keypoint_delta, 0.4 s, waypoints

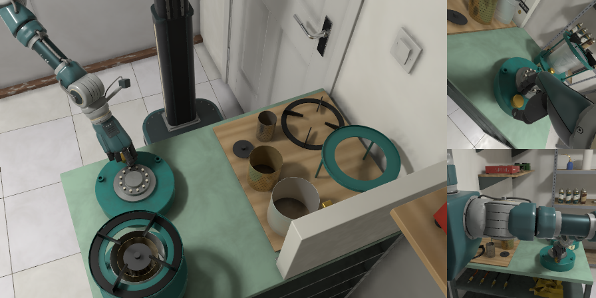R -252 1129 715, 0 100 2, 63 1 -78, 41, tips 15 18 124, 23 74 125, 7 74 125, -10 40 66, -22 40 59. Base. Camera 1212, 2 84 55, 100 -3 0

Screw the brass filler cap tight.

R500500500479501481519500517t500500500i500500500m500500500r500500500l500500500 B500500500
